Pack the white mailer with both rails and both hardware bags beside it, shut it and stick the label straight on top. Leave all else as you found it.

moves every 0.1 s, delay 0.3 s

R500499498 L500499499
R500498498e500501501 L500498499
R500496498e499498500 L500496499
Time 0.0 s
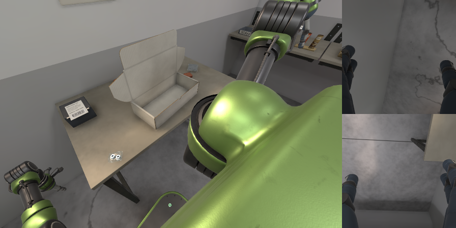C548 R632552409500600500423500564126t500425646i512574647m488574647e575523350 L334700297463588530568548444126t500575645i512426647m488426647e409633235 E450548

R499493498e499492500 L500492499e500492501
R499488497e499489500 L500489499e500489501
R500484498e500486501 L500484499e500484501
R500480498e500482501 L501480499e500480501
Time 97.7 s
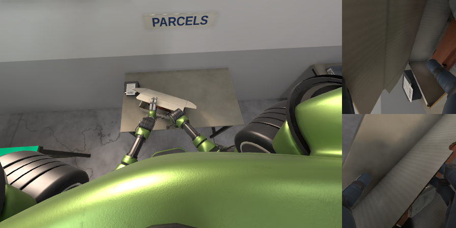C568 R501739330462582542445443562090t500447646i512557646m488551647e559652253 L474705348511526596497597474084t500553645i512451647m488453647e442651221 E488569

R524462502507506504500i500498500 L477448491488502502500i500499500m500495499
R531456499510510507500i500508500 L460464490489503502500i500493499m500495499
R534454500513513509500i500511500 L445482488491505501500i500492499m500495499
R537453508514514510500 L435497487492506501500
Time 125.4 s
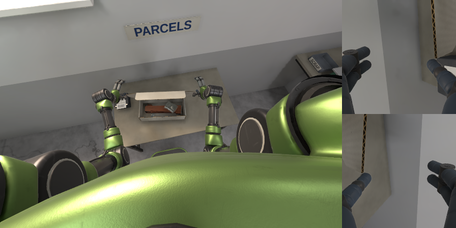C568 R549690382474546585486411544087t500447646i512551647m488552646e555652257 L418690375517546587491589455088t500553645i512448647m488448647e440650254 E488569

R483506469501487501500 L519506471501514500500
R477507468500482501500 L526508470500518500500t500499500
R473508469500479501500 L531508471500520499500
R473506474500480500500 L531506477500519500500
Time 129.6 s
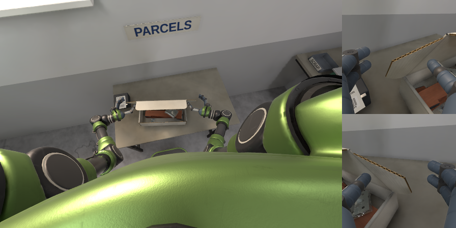C568 R546703355446516582584506554088t500447645i512551647m488552646e553652254 L427703349546516587589494454088t500554645i512448647m488448647e433650252 E488569

hold
R492499501 L508499503
R483498504500501500500 L516498508
R476498508500502500500 L524498512500499500500
R475498510501503500500 L525498514
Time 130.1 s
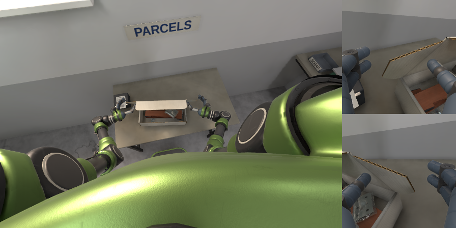C568 R546703355446516583584509553088t500447645i512551647m488552646e553652253 L427703349546515587589491455088t500554645i512448647m488448647e433650252 E488569

R482499512502504500500 L520500513501496501500
R489501512503506499500 L511500512503493502500
R494503514504508499500 L505502510504489502500
R496504516504511498500 L502503509505485502500
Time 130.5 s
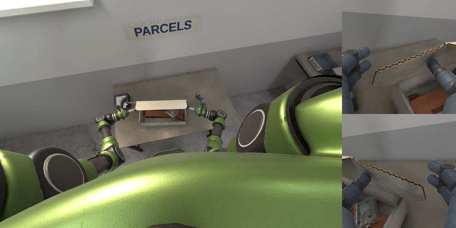C568 R538702358448515584586508551088t500447645i512551647m488552646e552652251 L434703354545515588589491456088t500554645i512448647m488448647e436650252 E488569

R495504519505514498500 L501505507505479502500
R495504521506517498500 L501504506506475503500
R493504521507517499500 L501504503506473503500t500499500
R492504519507516499500 L501503500507472503500
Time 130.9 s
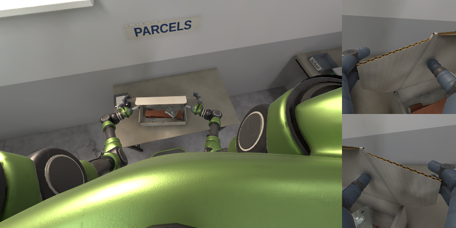C568 R536703363457512590590505543088t500446645i512551647m488552646e553652251 L436703358533512594595495468088t500554645i512448647m488448647e440651248 E488569

R491503517505515499500t500501501m500499501 L502503498505473502500
R489503515503514499500 L504503497504474501500
R486502512502512499500m500498501 L506502497502477501500
R483501508501510499500t500501500m500498500 L509502496501480501500i500501499m500502500
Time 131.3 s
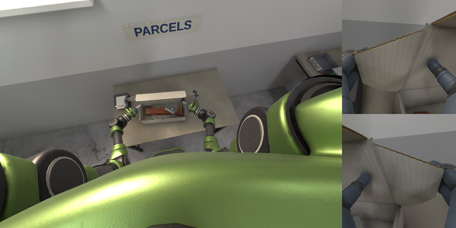C568 R534705371475505597597501525089t500446645i512552647m488553646e554652252 L435705360502506600600499498089t500554645i512448647m488447647e446652238 E488569

R480501503t500504500i500496500m500496500 L512501496500487500500
R477500497500502500500t500507500i500492501m500493501 L516501495500493500500
R474500493500499500500t500509500i500490501m500491501 L518500496i500503500m500504500
R472500489500497500500t500497499i500499500m500499500 L521500496500501500500i500503500
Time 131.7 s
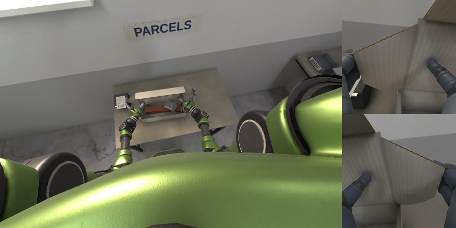C568 R530706375489504599599499511090t500447646i512554646m488554647e555652252 L437705359476503597597500524090t500553645i512446646m488446646e448652232 E488569

R471499488500495500500 L523500497500503500500i500503501m500504500
R472499488500494500500m500503499 L524500497500505500500i500503501m500504501
R475499489500494500500i500502500m500502500 L522499498500506500500i500503501
R479499491500495500500 L518499499500506500500i500503501
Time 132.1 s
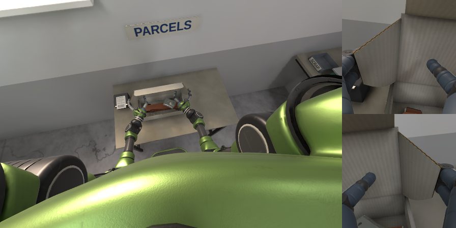C568 R521706373488504599599500512080t500452646i512550647m488550647e556652251 L443706358473504596596500527089t500553645i512447646m488447646e448652230 E488569

R486499494500496500500m500499500 L512499499
Ri500498500m500498500
Ri500497500m500497500
Ri500496500m500497500
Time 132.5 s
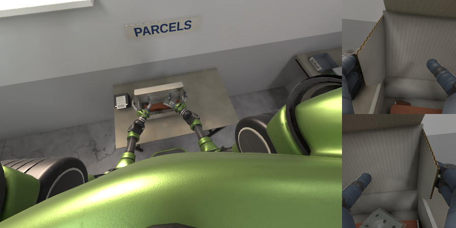C568 R513706370482504598598500518090t500447645i512555646m488555646e557652251 L449706357479504598598500521088t500553645i512448647m488448647e447652230 E488569

Rm500497500 Li500502500
Ri500495500m500497500
Ri500495501m500497501 Lm500502500
L503499500i500501500
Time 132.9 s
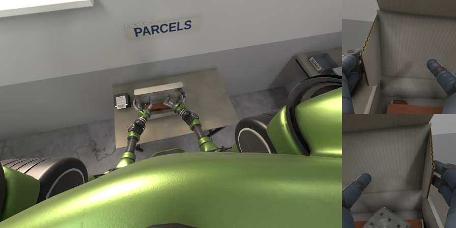C568 R512706370481504598598500520089t500447645i512554646m488554646e557652251 L451706357480504598598500520087t500553645i512449647m488449647e447652230 E488569

Rm500497501 L508499501
Rm500497500 L511499501
hold
R506499500i500496500 L499499499500501501500
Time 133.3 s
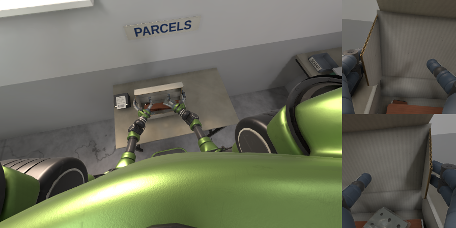C568 R512706370481504598598500520087t500447645i512553647m488552647e557652251 L451706357480504598598500520087t500553645i512448647m488449647e447652230 E488569

R516498501501499498500m500499500 L486498495500502503500
R529497501502497494500i500497500 L474497490499504508500m500501500
R540496501503495489500i500498500m500501500 L465495484498507513500
R546495498504492483500 L461495480497510520500
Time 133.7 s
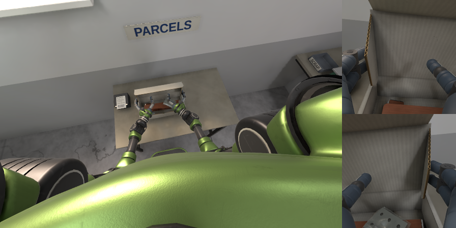C568 R513706370481504598598499520086t500447645i512551647m488550647e557652251 L452706358481504598598501519087t500553645i512448647m488449647e447652230 E488569

R547495494505489476500i500501500m500502500 L461494476495512526500i500499500m500499500
R545494491506486471500i500502500 L464494475494514530500i500499500m500499500
R542493491506485468500 L468494477494515532500
R536493494506484467500i500502500 L472494482494515533500
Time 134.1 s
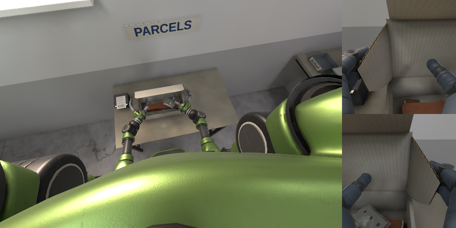C568 R525704370474503597595485526085t500447645i512549647m488551647e555652249 L441704353489503599598517511087t500553645i512449647m488449647e450652226 E488569

R529493498506484466500 L476494490494515534500
R523492503507484466500 L479493495494515534500
R519492505507484466500 L480492498494515533500
R517492507507484466500 L481492499494515533500
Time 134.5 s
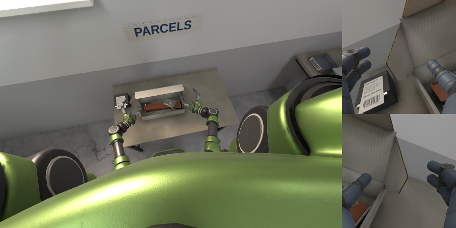C568 R538703368459508591577451540087t500447645i512551647m488552647e552652250 L431702346504509600585552492087t500553645i512448647m488448647e454652225 E488569

R516491507507484466500 L483492500494516533500
R513490508507484467500 L486492503494516533500
R508490510507484467500 L489491507494516533500
R503490512507484467500 L493490511494515533500
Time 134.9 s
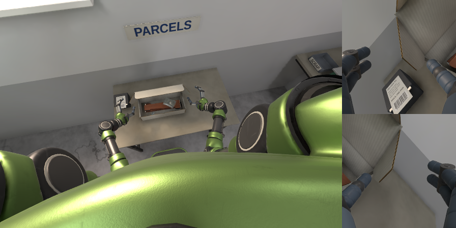C568 R545700369448520583543422546087t500447645i512552647m488552647e553652253 L425700345517520597556579474087t500553645i512448647m488448647e452652228 E488569

R500490514507484467500 L495490513494515532500
R499491513506486471500 L496491512495513528500
R499493510505489477500 L497493509496510522500
R499495506503493485500 L499495505497507515500
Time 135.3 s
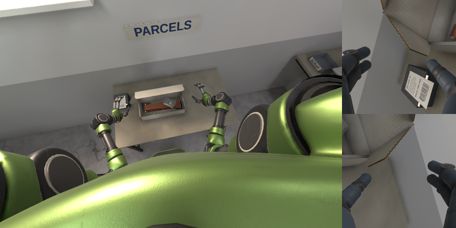C568 R547698373443535575501410543087t500447645i512552647m488552647e555652257 L421698348524534591517591461087t500553645i512448647m488448647e450652231 E488569

R499497502502496492500 L500497502
hold
hold
hold
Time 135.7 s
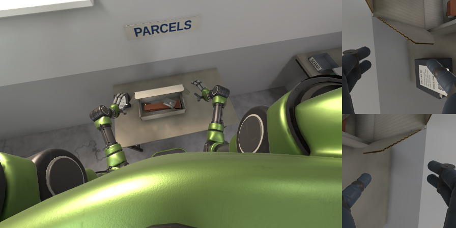C568 R547696376444545570473411536087t500447645i512552647m488552647e555652259 L420696351525545586489589456087t500553645i512448647m488448647e448652233 E488569

R493500499500498500500 L503499502500501500500
R487499500500496500500 L507499506
R480498505500496500500 L511497513
R477496511 L513496519500501500500
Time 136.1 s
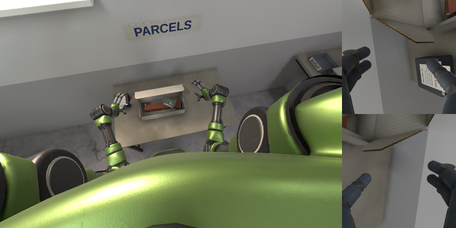C568 R547696376444546569471411536087t500447645i512552647m488552647e555652259 L420696351525546585488589456087t500553645i512448647m488448647e448652234 E488569

R474494518 L513493526
R474492522500499500500 L514492530
R476493516 L517493523501502500500
R480496506500498500500 L520496513501504500500
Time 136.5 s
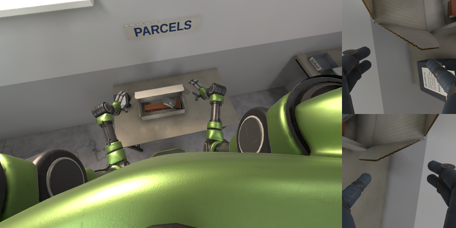C568 R540695379442546567470411535087t500447645i512552647m488552647e556652262 L424695356526546585487589456087t500553645i512448647m488448647e446652238 E488569

R483498495500495500500 L521499501500506500500
R485499490500493500500 L521500495500508500500
R484500489500492501500 L521501495500509500500
R483502491500492501500 L520502498500509500500
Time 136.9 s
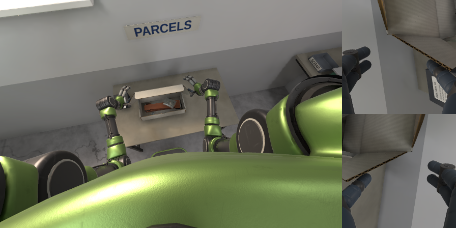C568 R532694383441546566469411534087t500447645i512552647m488552647e556652265 L430693363528545585486589457087t500553645i512448647m488448647e445652241 E488569

R483505493500493500500t500499501 L520505501500507499500
R483508493500494500500 L519507501500506499500
R487508490 L516508495
R491507485501498501500 L513507489t500500501
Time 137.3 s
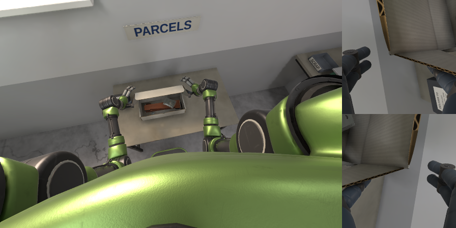C568 R527694380435546561467411531087t500447645i512552647m488552647e555652266 L437694362536546581481589458087t500553645i512448647m488448647e445652242 E488569

R497507484502499503500t500501500 L509507486503501498500
R501507484504500505500 L505507485506501497500
R505511481506500507500 L503511480508500496500
R508516475506500508500 L502516474509500495500t500499500
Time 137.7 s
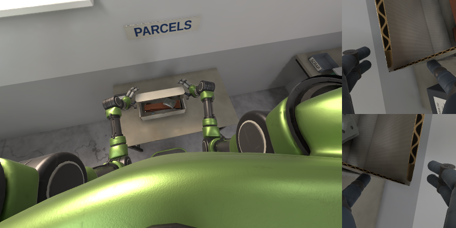C568 R523697377433546558465411530089t500446646i512552647m488552647e555652262 L442697360539546580480589459088t500554646i512448647m488448647e446652239 E488569

R510520471t500501500 L502520470
R509520471 L502521470
R506515479t500501500 L502515478500499500500
R503508489500501499500
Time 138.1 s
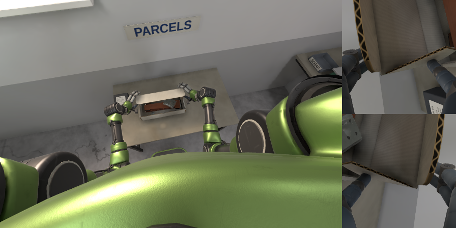C568 R524701370429537560472407524088t500446646i512552647m488552647e555652254 L443701354542537583483593467088t500553646i512448647m488448647e449652230 E488569

Ri500498500
L500500499500500500500t500499499i500502500
R500500499500500500500i500497500 Li500503500
hold
